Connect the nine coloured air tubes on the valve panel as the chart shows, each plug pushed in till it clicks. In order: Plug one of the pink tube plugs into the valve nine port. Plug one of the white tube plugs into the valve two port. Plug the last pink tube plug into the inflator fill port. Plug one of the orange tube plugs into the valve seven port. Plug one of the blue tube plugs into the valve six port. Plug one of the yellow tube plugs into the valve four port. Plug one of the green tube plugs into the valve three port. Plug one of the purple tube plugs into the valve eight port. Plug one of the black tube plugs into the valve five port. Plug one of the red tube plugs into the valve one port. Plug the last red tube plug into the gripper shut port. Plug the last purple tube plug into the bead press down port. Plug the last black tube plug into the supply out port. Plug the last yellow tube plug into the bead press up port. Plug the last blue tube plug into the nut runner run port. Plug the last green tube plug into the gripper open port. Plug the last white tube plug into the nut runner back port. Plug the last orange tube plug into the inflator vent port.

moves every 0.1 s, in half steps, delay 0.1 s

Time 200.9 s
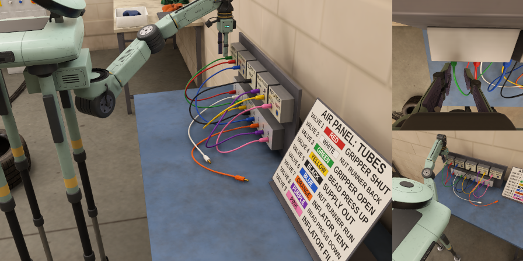C529 R522638682498600500519501402028e447615656

R463480397500510500500e443488527
R465492390500516500500e454492521
R468500387499522499500e466494516
R471504390499530499500e474498511
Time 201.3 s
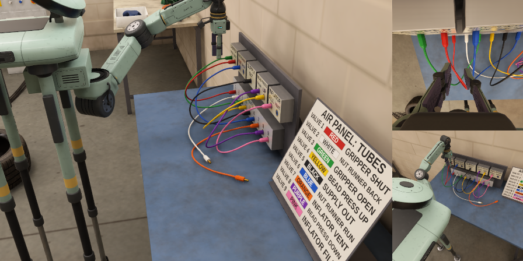C529 R514635660499600502510502401028e434611662

R473504396499534499500e487500507
R473504396500538497500e493500504
R473504399500538497500e499502501
R475508397500538497500e506504500
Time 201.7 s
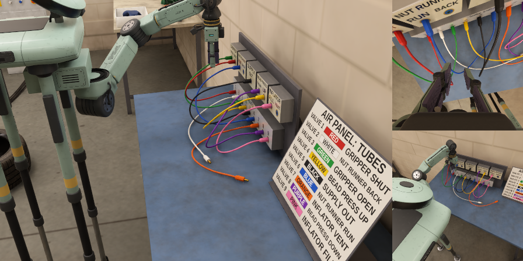C529 R508635638502600503485504401028e429611664

R475512400500538497500e513506499
R475518400500538497500e517508498
R476522402500538497500e520508495
R476526402499540496500e526510492
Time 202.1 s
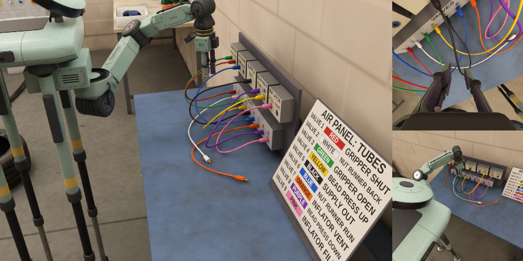C529 R503638616506600504458506409028e431611664

R477528403499538496500e529512492
R476534405497538497500e534514490
R476538405497540497500e539516486
R477538406497538497500e542516483
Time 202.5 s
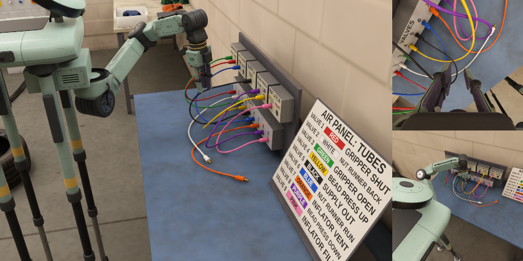C529 R498645595510600502434507425028e437613662

R476538405499538496500e546514479
R476538407499536496500e547512475
R475540403497536497500e552512468
R475542403497530497500e552508462
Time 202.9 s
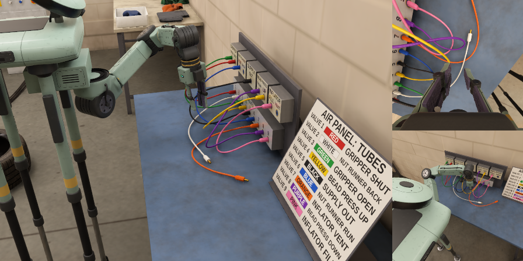C529 R492654575513599498416510446028e447616657

R475550400497526497500e555506454
R479558407499518499500e557512452
R484566425497512500500e564542454
R490566449e550550469
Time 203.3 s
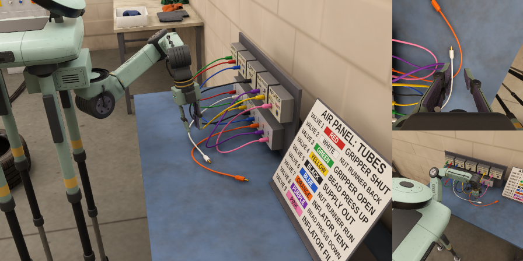C529 R487665555513599496408511461028e459617646

R498556474
R500538492
R501516499
hold
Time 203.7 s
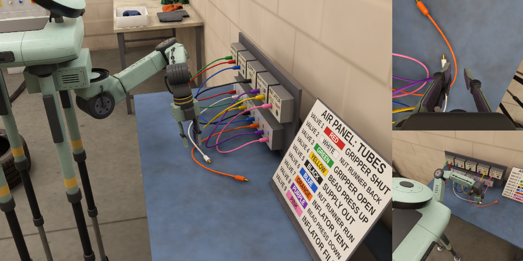C529 R486675550513599494408510463028e466625642

hold
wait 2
R504520504
R510540510501498499500
R518546516501496499500
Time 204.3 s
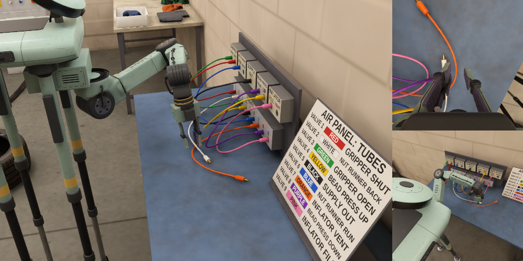C529 R487677550513599494408510462028e466626643

R525542518500494500500
R533532521500494500500
R540526522500494500500e494514514
R533524518e495510510
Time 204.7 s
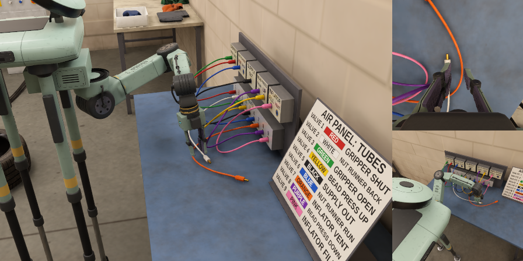C529 R492686554514599495409511459028e466631645

R521528511e498512507
R510526505
R504522502
R500514500
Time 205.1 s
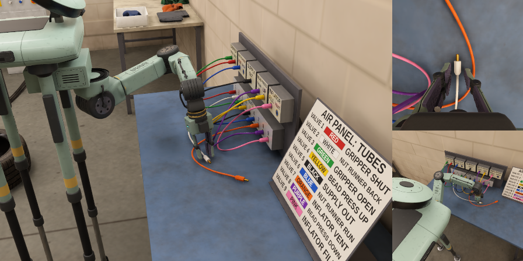C529 R497692556513599495410510458028e466634647

R500510500
hold
hold
R500504500500500500472
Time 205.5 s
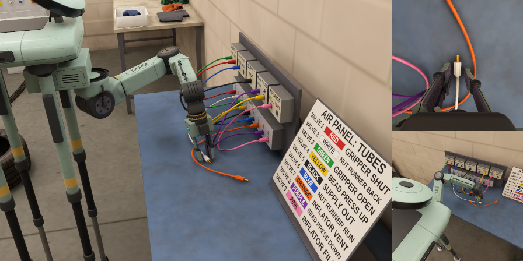C529 R497693557514599495410510458028e466635647

hold
hold
R503504500
hold
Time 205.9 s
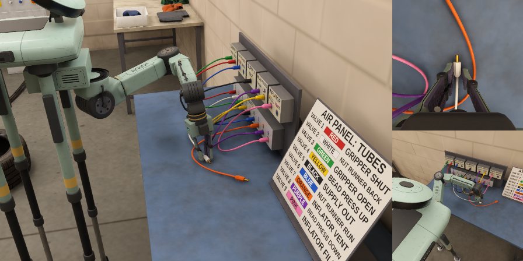C529 R497694556513599495410510458015e466635647

hold
hold
hold
hold
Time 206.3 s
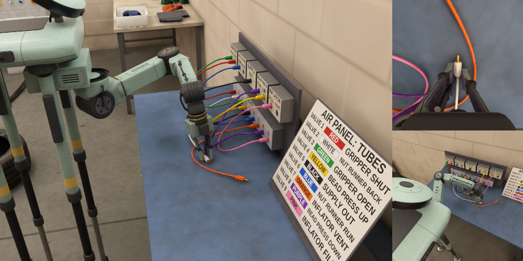C529 R497694556513599495410510458014e466635647

hold
R500498500
R497478500
R486452500
R460434502500498500500
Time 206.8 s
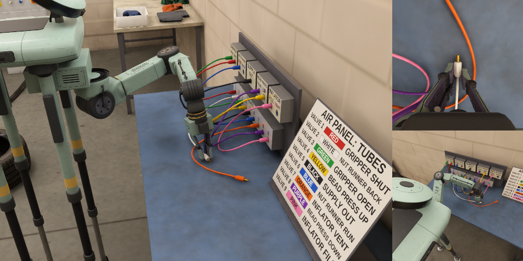C529 R497691556514599495410510458014e466635647

R435430504500494500500e476454509
R419432510500488500500
R416434516500482503500
R439422522498474504500
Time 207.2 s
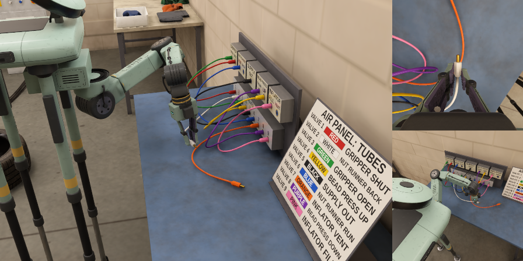C529 R483676558515599496413511452014e461626649

R468406527498468504500e461448512
R492396529498464504500e462444506
R508398531498460504500e462448503
R520406542498460504500e460456504
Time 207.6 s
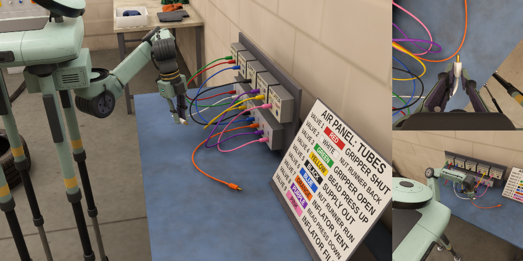C529 R477655564514599497427509432014e453616652

R528416553498460504500
R536432568497460503500
R543448580499458501500
R547470591497458500500
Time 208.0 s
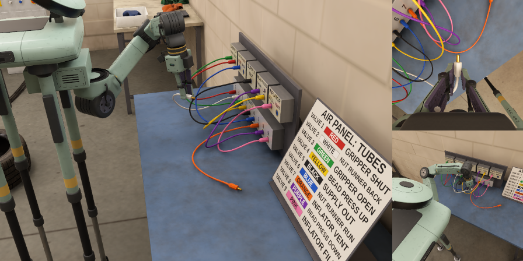C529 R483639576512599499450505414014e444609655

R548486595497460500500e457504530
R548494595499460501500e460502524
R548498595500460500500e467504520
R550500593499460499500e473508518
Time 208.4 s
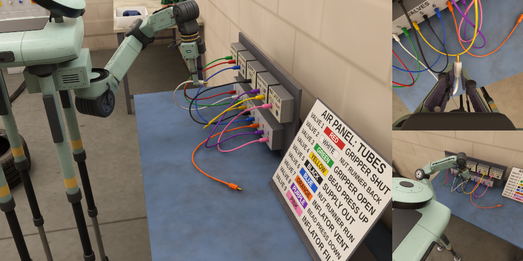C529 R494636597511599500478503402014e435610661

R550502593499462499500e478506515
R551502598499464499500e483506511
R554502598499468499500e491506508
R562508601499472499500e501510504
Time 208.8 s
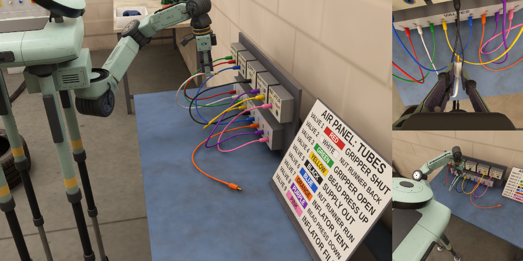C529 R505636617511599501506501400014e431612664

R568518595500480497500e514514500
R573530577501488499500e527520497
R573538557e537520493
R563538534
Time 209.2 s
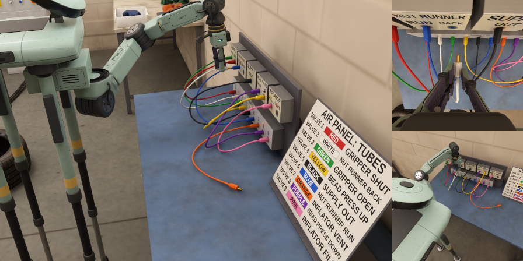C529 R519640636510599501519499402014e434615664

R545532515
R524518505
R508506500
hold
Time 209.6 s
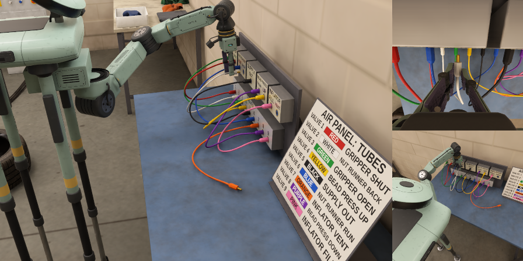C529 R527646640511599502519500402014e440618663

hold
hold
hold
R508500500500498500500
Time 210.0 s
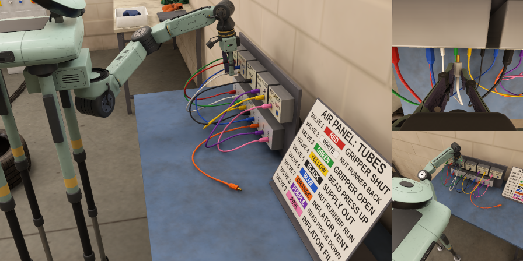C529 R527646640511599502519500402014e440618663

R518500502500496500500
R520500503
R517500503501500499500
R518500505
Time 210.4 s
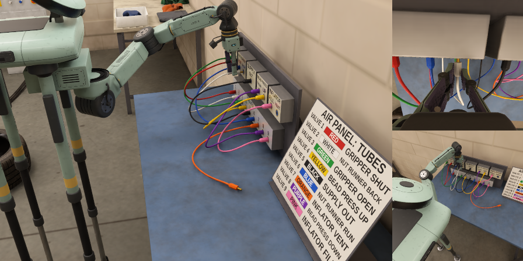C529 R530646640511599502521500402014e442618661

R520500503500500497500
R523500503
R523500503
R521500505
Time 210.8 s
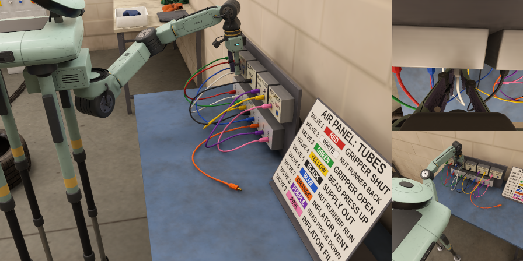C529 R533646641511599502521500402014e445619660

R513500502
R504498502
R497498500e489494505
R497498500e490494504
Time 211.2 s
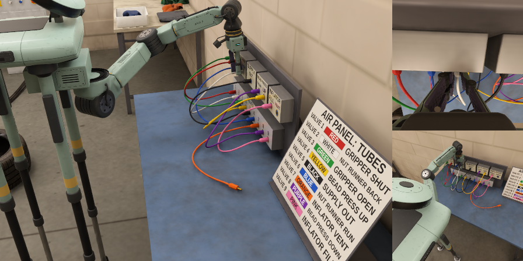C529 R534646641511599502521500402014e446619659

Re496496501
hold
hold
R497498500500500500514
hold
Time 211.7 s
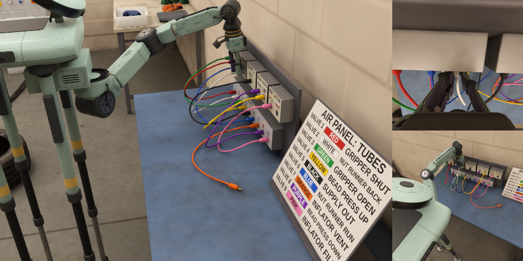C529 R534646641512599502521500402014e445618659

hold
hold
hold
hold
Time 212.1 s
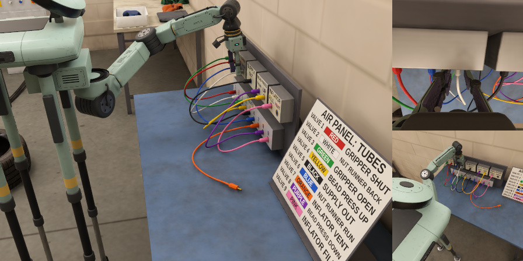C529 R534646641512599503521500402028e444618660

R496488496
R486468488
R477452467
R474452437e499468484
